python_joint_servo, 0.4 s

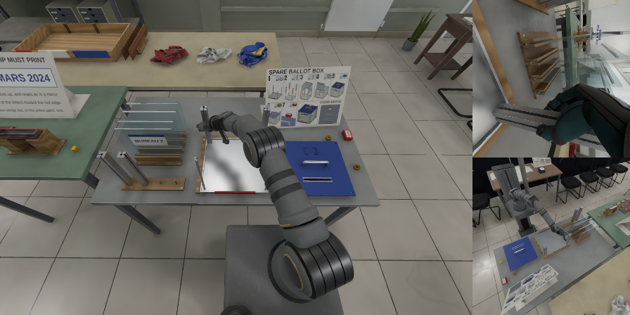R joints -21 70 1 58 78 23 -148, 650 297 114, 60 0 -80, 1 100 1, 20, tips 13 23 104, 19 55 106, 4 56 105. Torso joints 579. Base. Head 0 56. Camera 11 159 819, 56 0 -83, 0 -100 0
arm.servo_j([-0.359, 1.226, 0.020, 1.013, 1.354, 0.399, -2.590])
arm.gripper.move(0.020)
arm.move_thumb(0.013, 0.023, 0.104)
arm.move_index(0.019, 0.055, 0.106)
arm.move_middle(0.004, 0.056, 0.105)
torso.move(0.579)
base.move(0.000, 0.000, 0.000)
head.move(-0.001, 0.978)

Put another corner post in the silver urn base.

arm.servo_j([-0.362, 1.231, 0.017, 1.006, 1.349, 0.400, -2.582])
arm.gripper.move(0.022)
arm.move_thumb(0.013, 0.022, 0.104)
arm.move_index(0.019, 0.057, 0.106)
arm.move_middle(0.004, 0.057, 0.105)
